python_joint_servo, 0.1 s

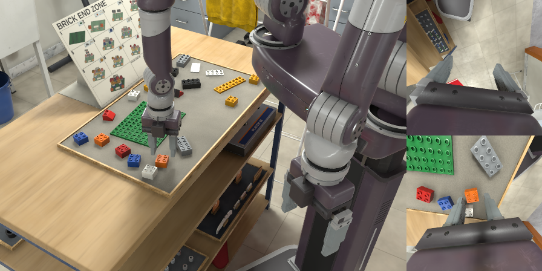R joints 10 42 42 96 -2 0 -60, 358 -242 60, -1 0 -100, -79 61 0, 44. L joints 17 10 23 127 0 20 -17, 317 266 259, 0 0 -100, 0 100 0, 94. Torso joints 888. Base. Camera 713 592 832, -39 -68 -62, -87 49 1
right.servo_j([0.177, 0.732, 0.727, 1.681, -0.034, 0.006, -1.052])
right.gripper.move(0.044)
left.servo_j([0.291, 0.166, 0.403, 2.218, 0.000, 0.355, -0.292])
left.gripper.move(0.094)
torso.move(0.888)
base.move(0.000, 0.000, 0.000)

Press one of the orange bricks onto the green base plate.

right.servo_j([0.180, 0.738, 0.726, 1.673, -0.036, 0.010, -1.053])
